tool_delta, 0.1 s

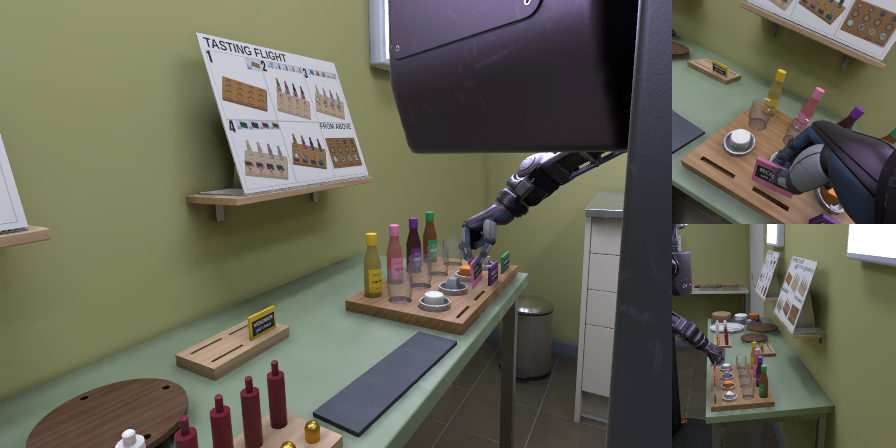R 263 229 813, -19 95 -26, -82 0 58, 0, tips 13 33 104, 19 45 106, 6 45 105, -9 35 47, -18 34 43. Base. Camera 1178, -1 18 98, 100 4 0

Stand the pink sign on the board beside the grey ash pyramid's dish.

R486495516500498500500t502517493i498490496m498492496r500500500l500500500 B500500500
